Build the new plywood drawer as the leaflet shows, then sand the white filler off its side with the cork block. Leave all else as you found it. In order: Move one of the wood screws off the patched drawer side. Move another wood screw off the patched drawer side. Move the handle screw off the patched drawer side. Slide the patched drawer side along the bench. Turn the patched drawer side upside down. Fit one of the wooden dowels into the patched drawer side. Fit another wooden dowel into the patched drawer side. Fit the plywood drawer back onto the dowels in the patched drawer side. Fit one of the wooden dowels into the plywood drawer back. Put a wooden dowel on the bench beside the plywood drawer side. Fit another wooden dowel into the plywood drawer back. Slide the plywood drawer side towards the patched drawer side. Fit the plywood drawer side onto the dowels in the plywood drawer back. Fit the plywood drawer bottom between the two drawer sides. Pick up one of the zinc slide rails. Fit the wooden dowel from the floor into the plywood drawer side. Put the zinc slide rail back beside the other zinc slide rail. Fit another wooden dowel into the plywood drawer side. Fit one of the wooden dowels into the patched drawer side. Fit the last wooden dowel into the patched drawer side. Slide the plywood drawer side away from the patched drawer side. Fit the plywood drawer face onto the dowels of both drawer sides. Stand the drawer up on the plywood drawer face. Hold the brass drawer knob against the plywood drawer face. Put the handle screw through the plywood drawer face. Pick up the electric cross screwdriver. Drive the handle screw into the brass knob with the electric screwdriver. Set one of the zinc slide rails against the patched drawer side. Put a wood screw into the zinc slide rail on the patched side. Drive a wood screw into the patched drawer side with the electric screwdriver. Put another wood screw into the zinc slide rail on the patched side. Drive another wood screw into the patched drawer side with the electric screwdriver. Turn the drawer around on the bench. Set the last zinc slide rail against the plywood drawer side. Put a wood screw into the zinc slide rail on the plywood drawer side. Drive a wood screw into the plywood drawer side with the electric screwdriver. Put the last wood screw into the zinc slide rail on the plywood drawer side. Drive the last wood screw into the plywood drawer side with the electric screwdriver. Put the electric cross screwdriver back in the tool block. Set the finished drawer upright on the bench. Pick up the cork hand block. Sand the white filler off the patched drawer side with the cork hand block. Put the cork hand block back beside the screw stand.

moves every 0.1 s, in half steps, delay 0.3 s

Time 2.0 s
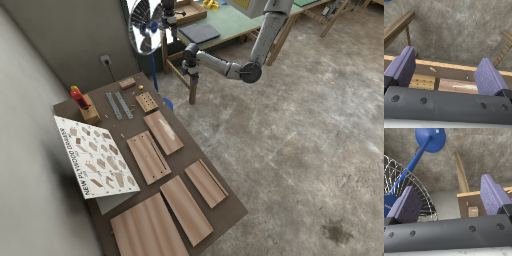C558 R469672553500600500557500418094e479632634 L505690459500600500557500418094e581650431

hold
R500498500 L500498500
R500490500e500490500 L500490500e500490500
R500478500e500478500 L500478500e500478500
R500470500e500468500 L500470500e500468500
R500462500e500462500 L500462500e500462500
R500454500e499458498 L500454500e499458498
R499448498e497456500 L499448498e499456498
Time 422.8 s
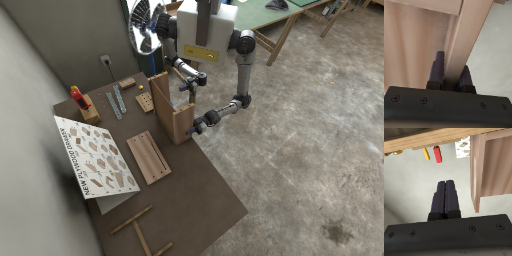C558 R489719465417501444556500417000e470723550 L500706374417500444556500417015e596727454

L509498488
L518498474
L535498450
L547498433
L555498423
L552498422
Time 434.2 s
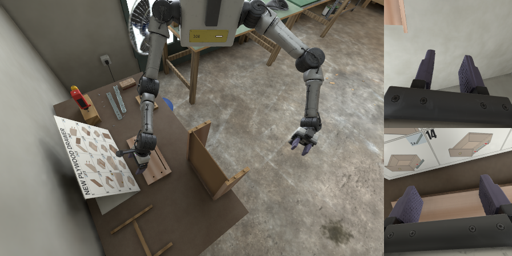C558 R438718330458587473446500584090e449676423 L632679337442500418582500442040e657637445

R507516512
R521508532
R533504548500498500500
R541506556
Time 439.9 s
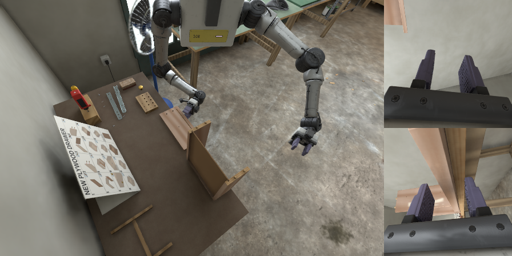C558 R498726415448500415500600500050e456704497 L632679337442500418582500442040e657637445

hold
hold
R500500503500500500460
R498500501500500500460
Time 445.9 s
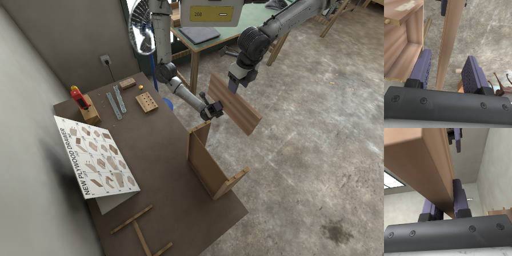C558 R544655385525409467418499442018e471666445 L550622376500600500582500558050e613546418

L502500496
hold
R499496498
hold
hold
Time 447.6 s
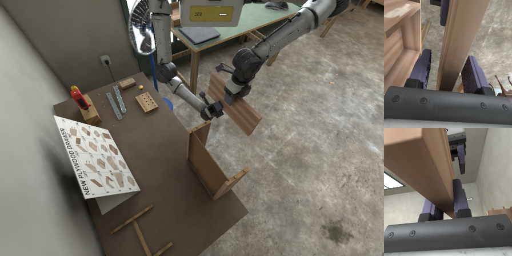C558 R544655385524409466418500442018e471667445 L550640375500600501582500558050e611556414

L500500500500500500460
L500500500500500500460
hold
L502500499500500500460
L502500499500500500461
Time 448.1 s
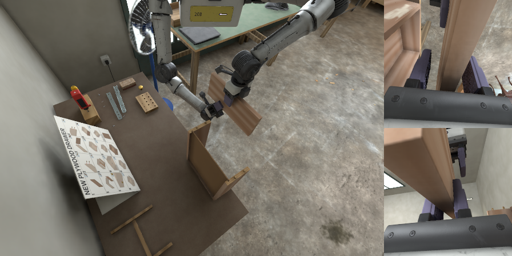C558 R544655385524409466418500442018e471666445 L549641375500600501582500558050e611557414

hold
hold
hold
hold
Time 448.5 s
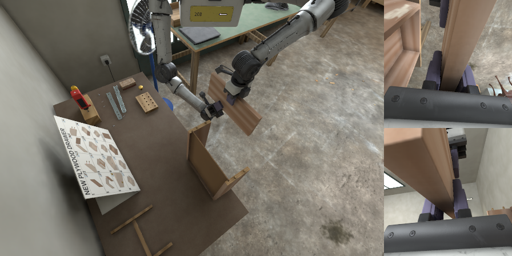C558 R544655385524409466418500442018e471666445 L550641375500600501582500558019e611557414

hold
hold
R500500500500500500520 L500498500
hold
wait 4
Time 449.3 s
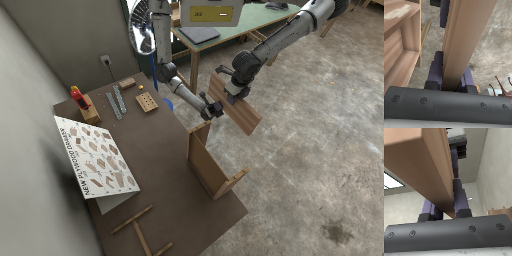C558 R544655385524409466418500442023e471667445 L550641376500600501582500558018e611557414

R496514505
R488540514
R484560522
R483564525500502500500
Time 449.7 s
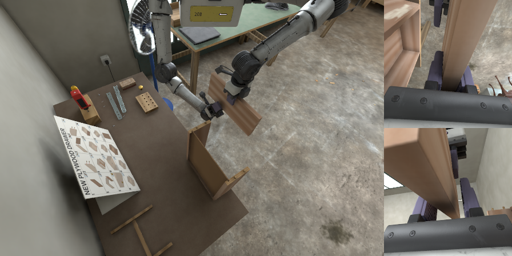C558 R544655385524409466418500442038e471667445 L550641375500600501582499558018e611557413

R486548518
R493522508
hold
R502500499
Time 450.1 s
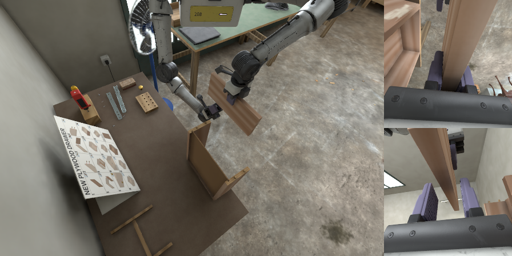C558 R541666389524409466418500442038e473668448 L550641376500600501582500558018e611557413

hold
hold
R488494487508504504500 L496480488493500510500
R473488470518508507500 L491460474483500525500
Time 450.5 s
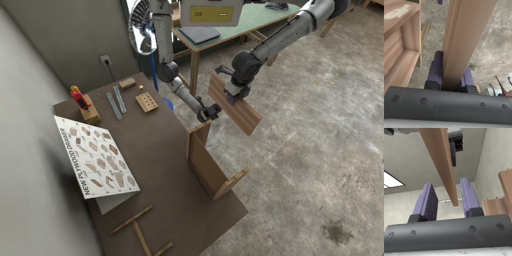C558 R540668390524409466418500443038e474668448 L550641375500600501582500558018e611557413

R453484453527512510500 L487442455472500540500e555490524
R443480440535516514500 L481436440467502549500e562504524
R438478436539518516500 L478450419463502554500e558536515
R435478436539518516500 L476470406463502557500e544564502
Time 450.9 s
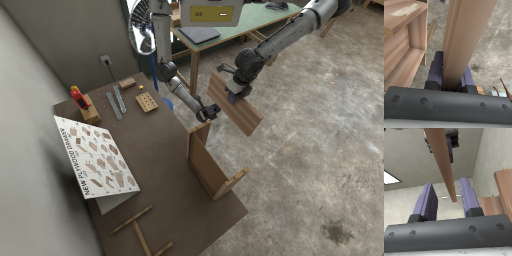C558 R537667387525412460416501445038e469669449 L549637373491600495581510557018e615556415

R435480436541518515500 L477486401461500558500e532584496
R438478439538516514500 L475490399461500558500e520598493
R450482452531512512500 L479500407461502556500e512626493
R464488464523510508500 L482512419463500554500e502656499
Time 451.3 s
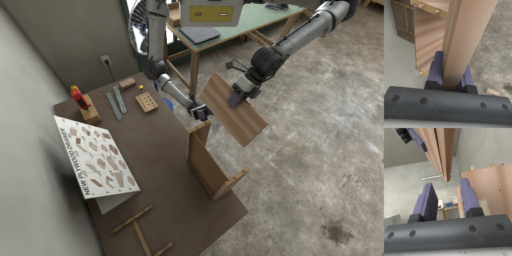C558 R525663374527429435410505457038e453669454 L544628357455584471570553548018e626563418

R481496481512506503500 L486528441467500549500e491672512
R494500495 L492540459471500541500
R497500500 L494544468474498539500
L494550472474498539500
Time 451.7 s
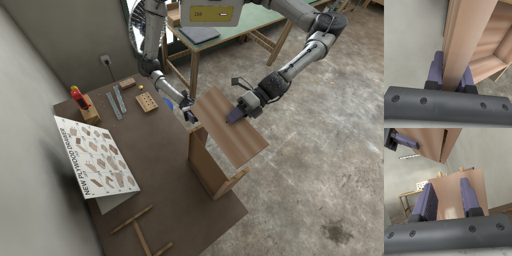C558 R514659363525449418406506467038e446669458 L539627337426549453541587527018e629589417

L495558476474500539500
L499560486482498530500
L500550493492498516500
L499528498
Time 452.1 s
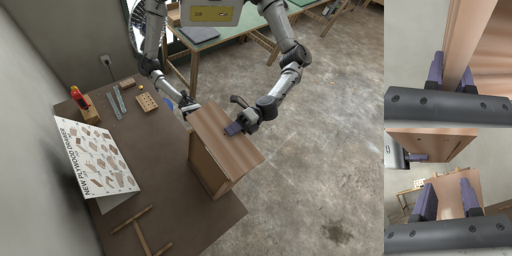C558 R513659362525450417405506468038e445669459 L538636330417516447514599508018e619626423

L499510498
L497500500500500503500
hold
hold
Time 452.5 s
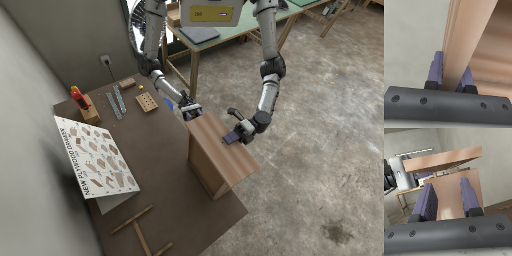C558 R513659362525450417405506468038e446669459 L538647328416501446501600500018e606641429

L500496500498500501500
hold
R500498497
hold
R500500497
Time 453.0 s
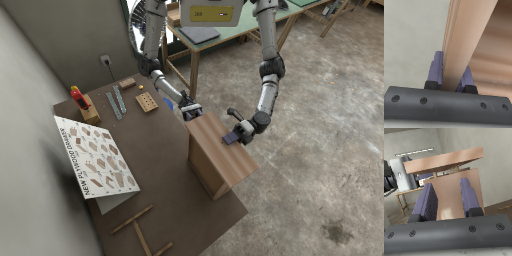C558 R513659362525450417405506468038e446669459 L538647328416500446500600500018e606641429

hold
hold
L499502496
L500506493500498503500
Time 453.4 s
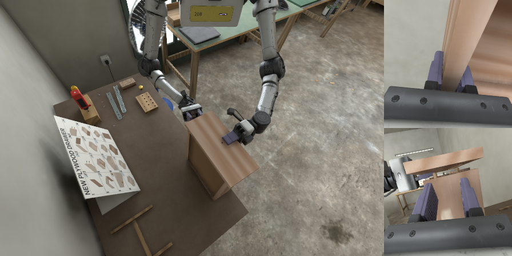C558 R513659362525450417405506468038e446669458 L538647328416500446500600500018e606641429

L499506496
L500506500
L500506500
L500506500
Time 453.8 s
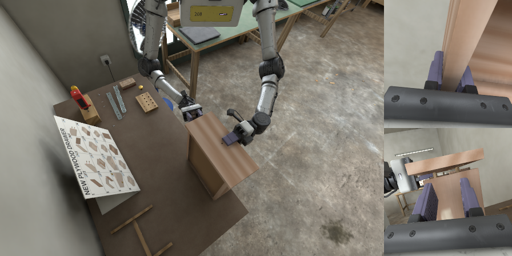C558 R513659362525450417405506468038e446669458 L538648327416500445500600500018e605642429

L499504498
hold
hold
L499504498502500499518
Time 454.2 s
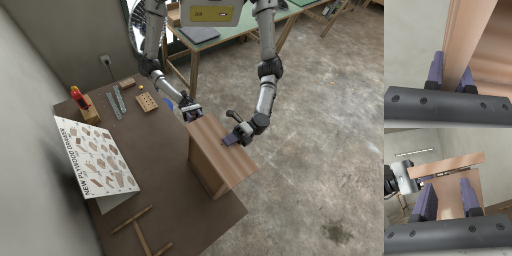C558 R513659362525450417405506468038e446669458 L538649327416499445499600500018e604642429

R499498498
hold
hold
hold
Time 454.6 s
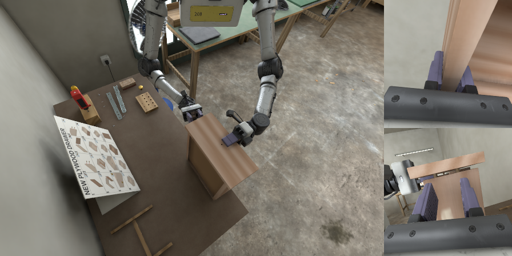C558 R513659362525450417405506468038e446669458 L538650327416500445500600500018e604642429

hold
hold
hold
L505502504
